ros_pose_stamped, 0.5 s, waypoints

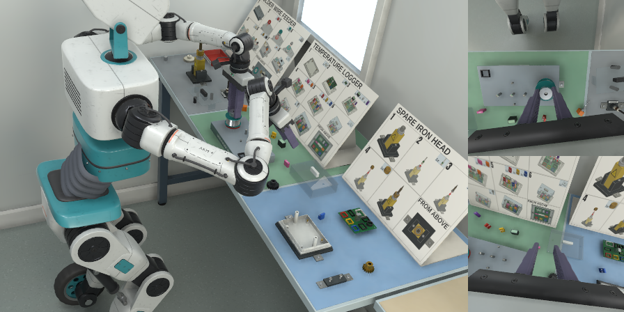R 552 -216 133, 56 3 -83, 5 -100 0, 39. L 501 58 86, 0 0 -100, -7 100 0, 31. Base. Camera -410 -1479 1172, 42 70 -58, 88 -46 9
right_pose: {position: {x: 0.5524, y: -0.2162, z: 0.1325}, orientation: {x: -0.956, y: -0.026, z: -0.291, w: 0.008}}
right_gripper: {position: 0.0391}
left_pose: {position: {x: 0.5008, y: 0.0577, z: 0.0859}, orientation: {x: -0.033, y: 0.999, z: 0.001, w: 0.000}}
left_gripper: {position: 0.0305}
base: {forward: 0.0000, left: 0.0000, turn_left: 0.000}

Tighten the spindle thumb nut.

right_pose: {position: {x: 0.5522, y: -0.2163, z: 0.1327}, orientation: {x: -0.956, y: -0.026, z: -0.291, w: 0.008}}
left_pose: {position: {x: 0.4997, y: 0.0575, z: 0.0858}, orientation: {x: 0.334, y: 0.943, z: 0.001, w: 0.001}}
left_gripper: {position: 0.0455}
